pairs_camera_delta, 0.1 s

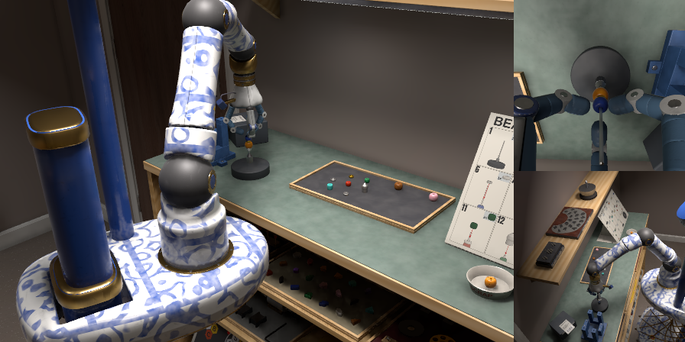R -24 -102 1601, 6 91 42, -26 -39 88, 24, tips 0 -20 132, 17 10 132, -18 10 132. Base. Camera 694, -5 -91 -42

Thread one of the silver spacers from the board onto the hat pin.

position x=-2 y=-32 z=-15 rotation rx=-0.1 ry=+0.0 rz=+0.0 grip=+3 thumb thumb_x=+0 thumb_y=-2 thumb_z=+1 index index_x=+1 index_y=+1 index_z=+0 middle middle_x=-1 middle_y=+1 middle_z=+0 | base forward=+0 left=+0 turn_left=+0.0
